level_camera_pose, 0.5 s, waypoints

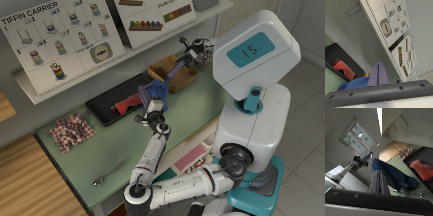R 39 928 1061, -61 14 -78, -43 77 47, 2. L -89 868 903, -35 1 94, 33 -93 13, 2. Base. Camera 1942, 0 74 67, 100 0 0
R510732515439514422457577547002 L478717476465501594533407513002 B500500500

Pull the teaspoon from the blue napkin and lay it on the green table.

R511733517439515422458577548000 L477716475464499593533406512000
